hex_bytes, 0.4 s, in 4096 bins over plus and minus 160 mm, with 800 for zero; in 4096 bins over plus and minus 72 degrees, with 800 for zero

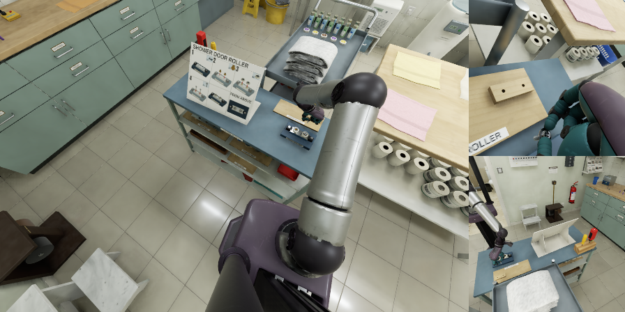R 394 727 561, 1 100 1, 100 -1 6, 3, tips 18 33 107, 19 58 108, 6 44 65, -10 41 58, -21 41 53. Base. Camera 1580, 0 90 44, 100 0 0

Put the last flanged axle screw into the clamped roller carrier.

6E85D47D880A7F67E0FF7800800800800800800800800800800800800800800800800800800
